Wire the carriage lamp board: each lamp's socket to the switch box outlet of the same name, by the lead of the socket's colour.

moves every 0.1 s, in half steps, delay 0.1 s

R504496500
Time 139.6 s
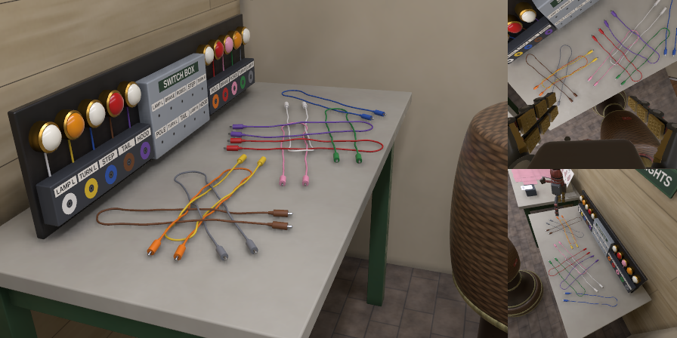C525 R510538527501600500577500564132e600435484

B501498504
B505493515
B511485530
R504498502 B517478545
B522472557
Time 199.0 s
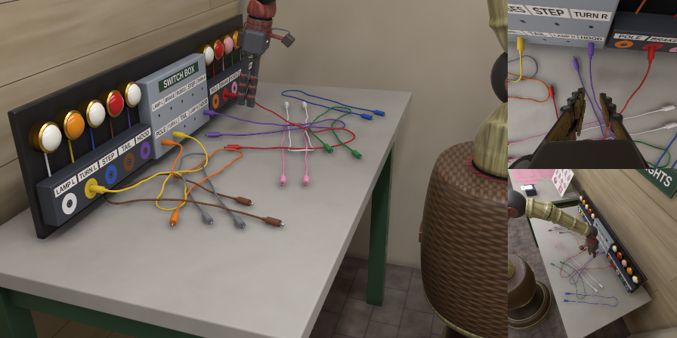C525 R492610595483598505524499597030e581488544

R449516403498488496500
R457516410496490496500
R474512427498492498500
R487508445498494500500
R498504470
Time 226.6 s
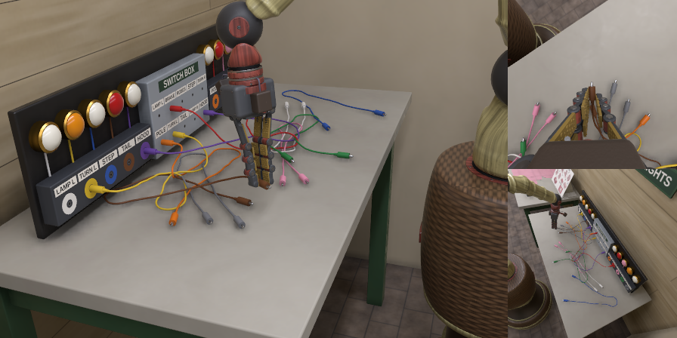C525 R498614490508599488418499443012e578485506

R471468591502580500500
R475474591502580500500
R475478589502580500500
R473478589500578500500
R473480589500578502500
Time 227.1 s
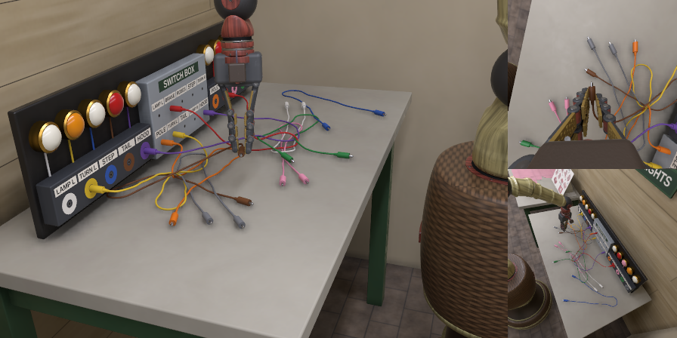C525 R490607514499599486401501511013e580483515

R473480591502580502500
R475480591502580500500
R475480591502580500500
R473480591500580500500
R473478591500580500500
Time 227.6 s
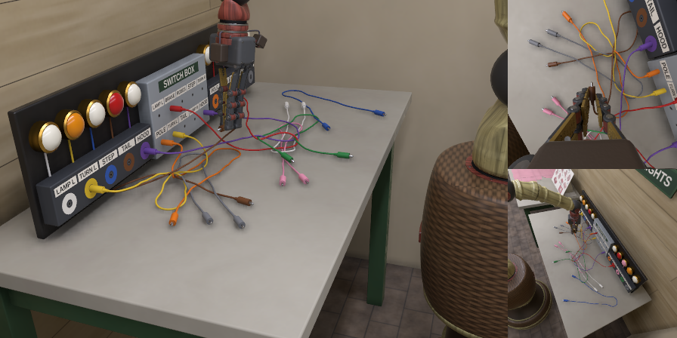C525 R483602537490599490432500573013e580483522

R469478592502580500500
R465480594502580500500
R459480596502580502500
R455484596500578502500
R455504588502570502500
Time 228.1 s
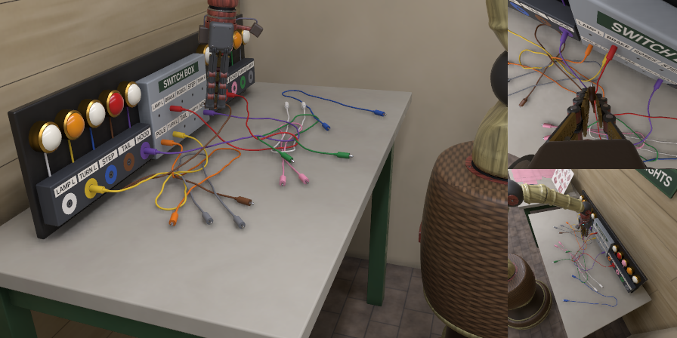C525 R473598561486599499496500600013e574486530

R460526572502556500500
R472548543502534502500
R483556519502514502500
R492558506
R494556502
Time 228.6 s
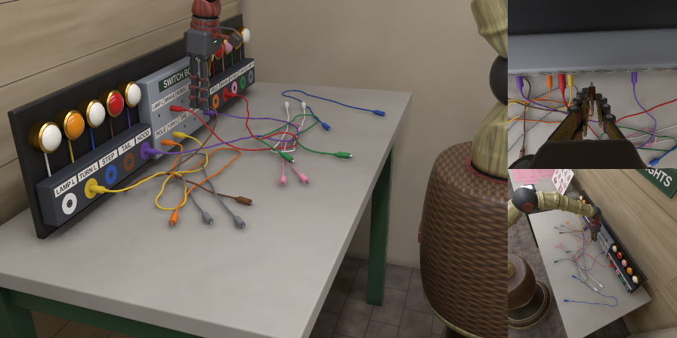C525 R464606576487599505537500593013e564495537

R494554502
R494546502
R498528502
R502510500
hold
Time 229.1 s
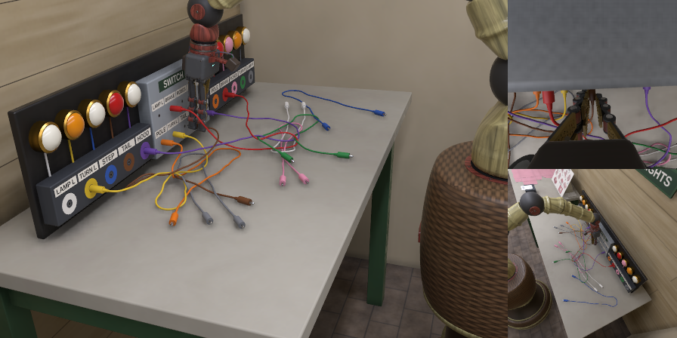C525 R462619577487599506537500593013e559501539

R504496500
hold
hold
R498496502498500500500
R494496504
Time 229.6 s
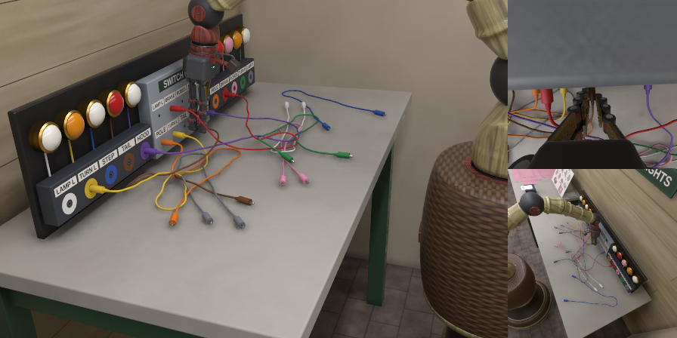C525 R462619577487599506537500593013e559501539

R492496506
R492496506
R492496504
R494496504
R494494504500500502500
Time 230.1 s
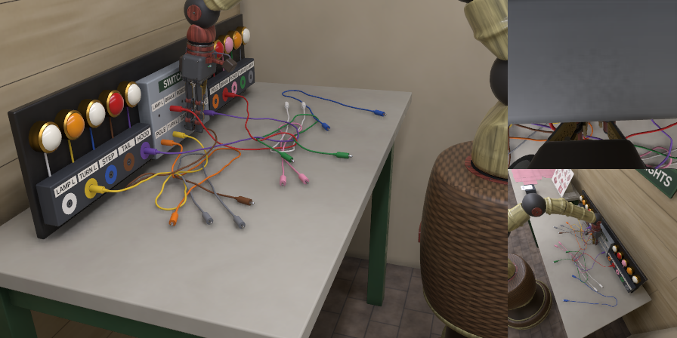C525 R460619578487599505537500593013e557503540

R490492505502500506500
R488492507503500510500
R483490509505500512500
R484488507
R481486509504500508500
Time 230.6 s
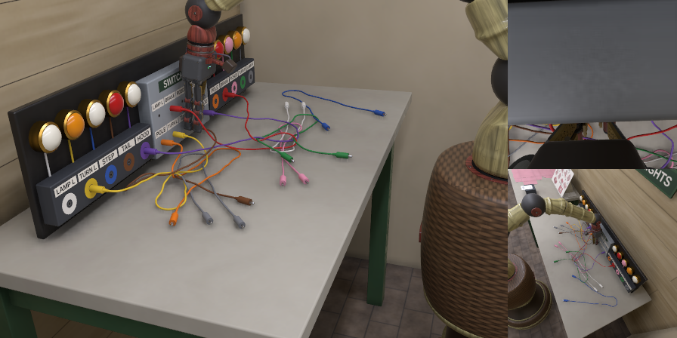C525 R459619578485599506537500593012e557503540

R477484511
R477484511503500510500
R481484509
R481486509
R486490507502500506500
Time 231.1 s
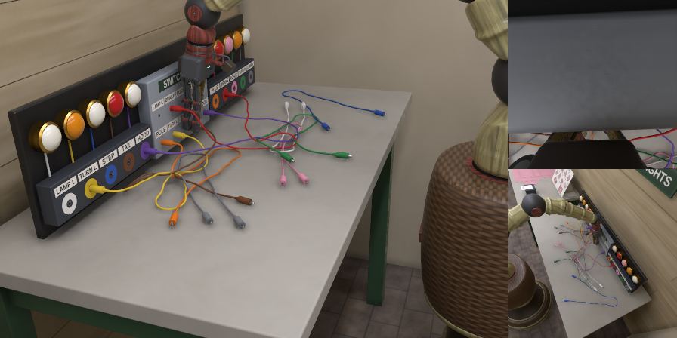C525 R458619578484598506537500593013e557503540

R488492507
R492492506502502504500
R498494504
R502496502502500504500
R504498500
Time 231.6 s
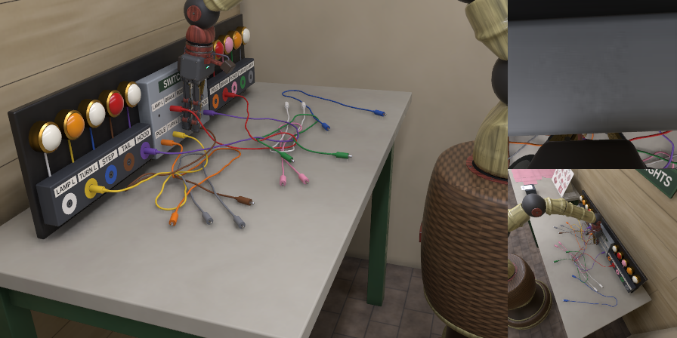C525 R458619578484599506537500593012e557503540

R506498500500500502500
hold
hold
R502498500500502500517
R502498502
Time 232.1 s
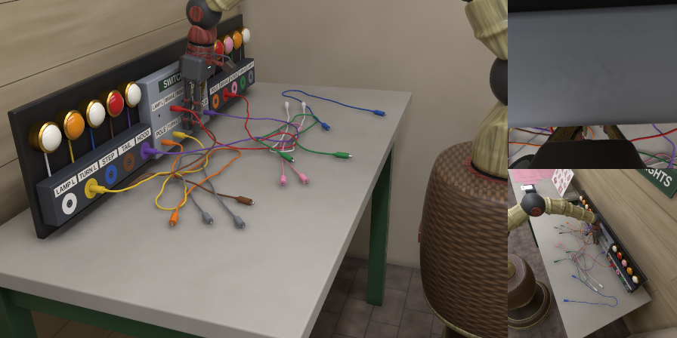C525 R458619578483598506537501593012e558502539

R502498502500500500500
hold
hold
hold
R502496500
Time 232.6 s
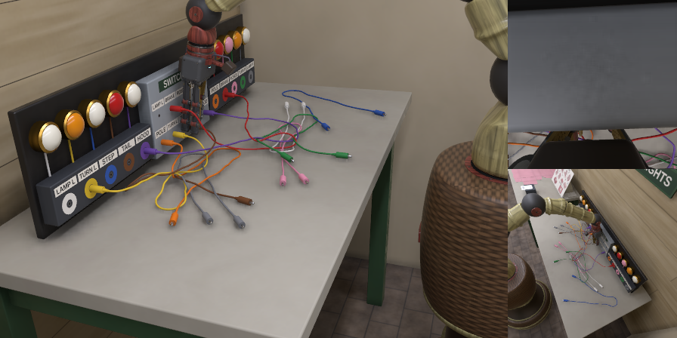C525 R458619579483598506537501593029e558502540

hold
hold
R506478498
R510458497
R514430497
R520416493
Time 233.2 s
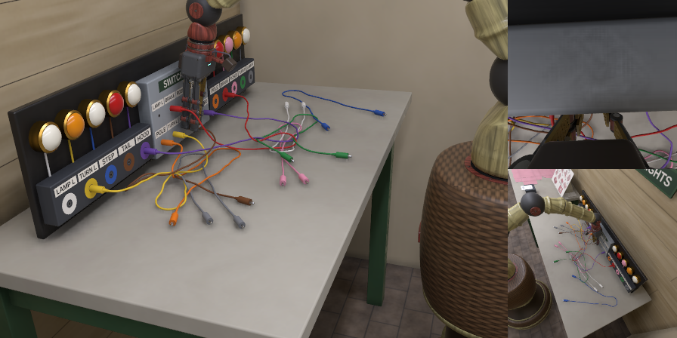C525 R459616578483598506537501593030e559500539

R527410481500492500500
R536420464500482498500
R550452433500464498500
R559486405500446498500
R562510387500434498500
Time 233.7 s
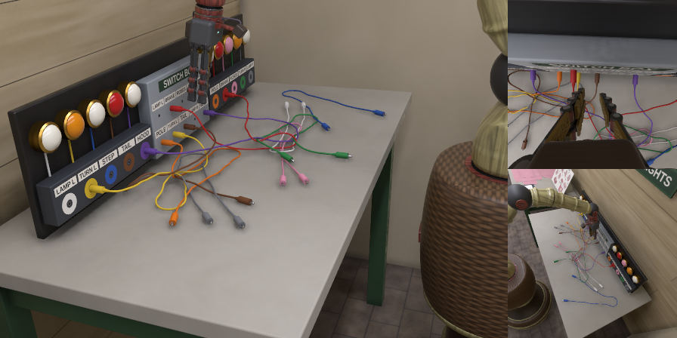C525 R466597570482598504524500597030e571489533

R554516383500428498500
R542520382500424496500
R528520383500420496500
R518520385498418498500
R514520389498418498500
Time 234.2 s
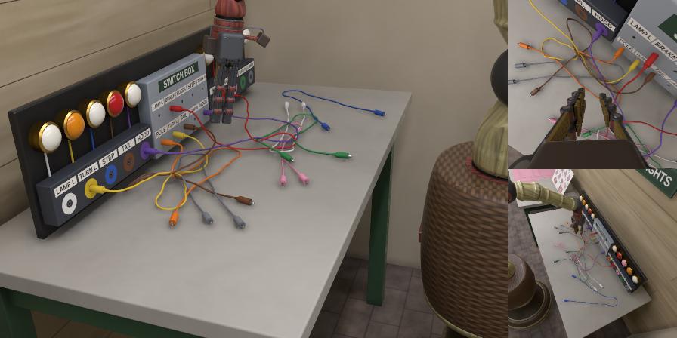C525 R478601540484599495462499592030e579483523

R514520389500420498500
R514520389500420498500
R516520389500420498500
R516518389500420500500
R522520387500420500500
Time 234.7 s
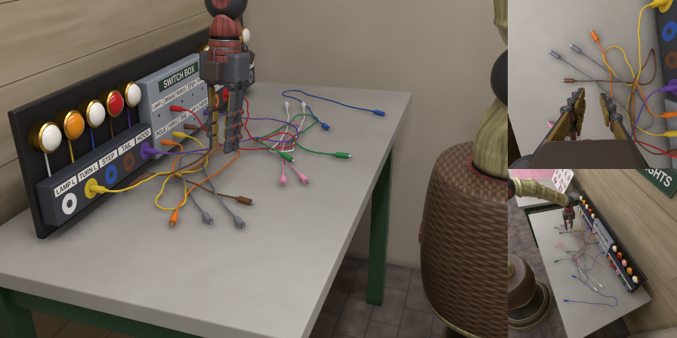C525 R481607512494599487411500545030e576485514

R526518385500422500500
R530520389500424500500
R529518397500430500500
R524516417498442500500
R517512439498458500500
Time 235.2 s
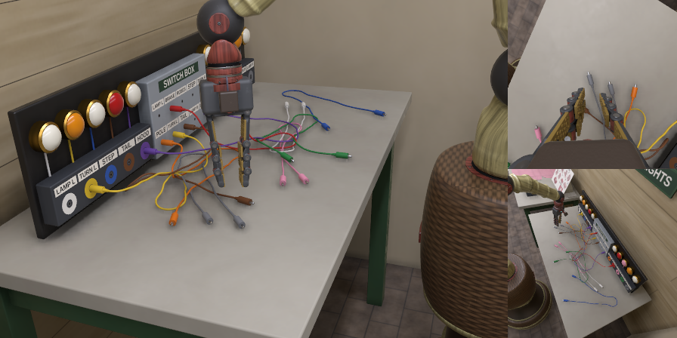C525 R487613483503599487402500478030e573488503

R512506469498478500500
R507500488498492500500
hold
hold
R502496500500500500500
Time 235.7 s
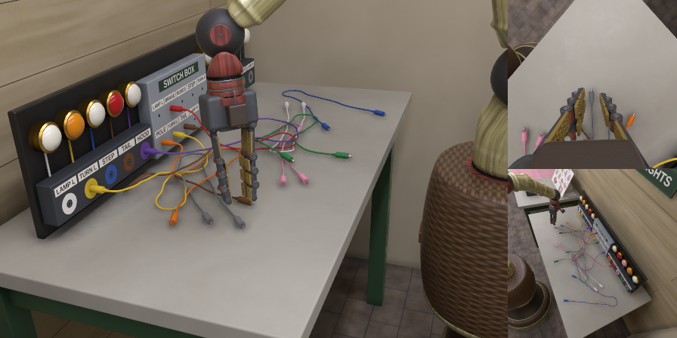C525 R489615474506599487409500459030e572489500

hold
R502500502
R499512512
R497528520500502502500
R495546526500504502500
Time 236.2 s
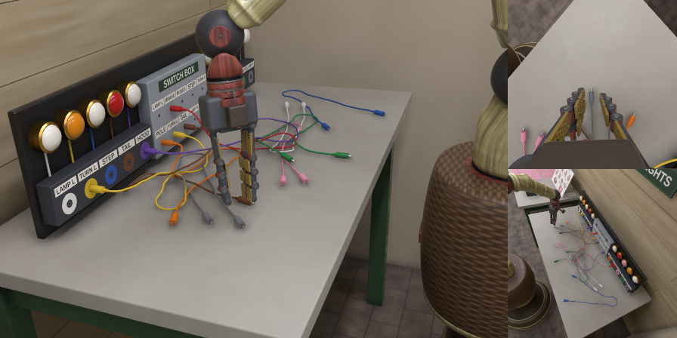C525 R489616475506599488409500459030e571489500

R497556526500504500500
R499552520
R500538508
R500518502
Re486500495
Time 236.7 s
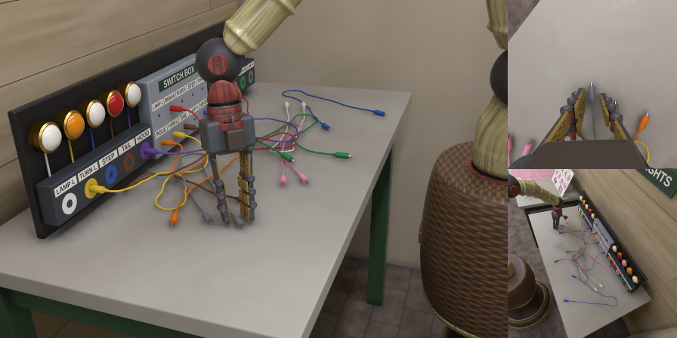C525 R487629480506599487408501461030e565494501

hold
R504502500500500500477
hold
hold
hold
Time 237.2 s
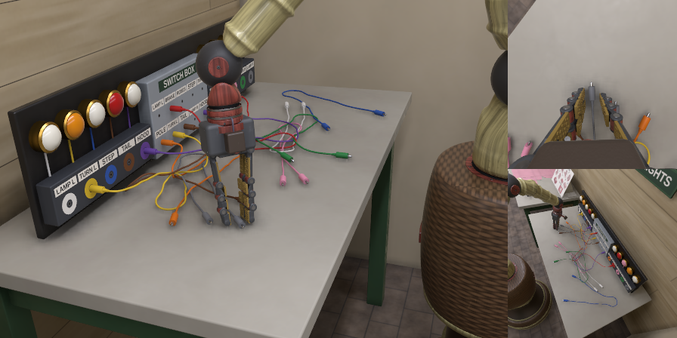C525 R487629480506599488408501461030e564494500

hold
R502502500498500502500
hold
hold
hold
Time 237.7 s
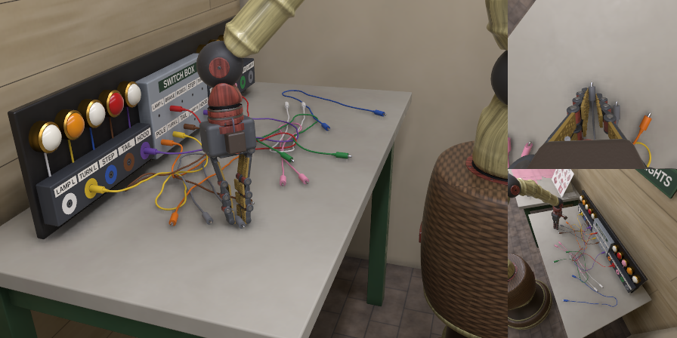C525 R488630480506599488408501461013e564494501

hold
hold
hold
R502482502
R502462506500504500500
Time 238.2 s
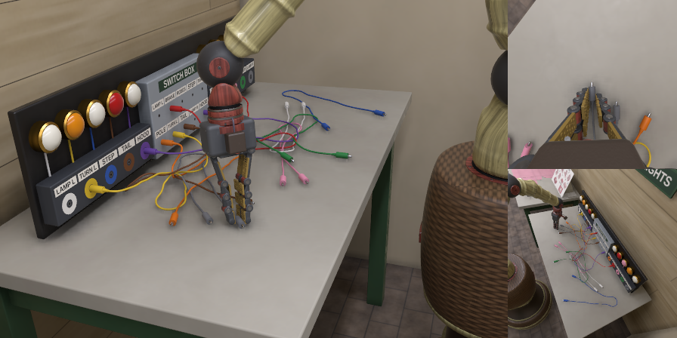C525 R488630480506599488408500461012e564494501

R499434524500516500500
R495418548500528500500
R490418580498546500500
R488430604498562500500
R488446618500574500500
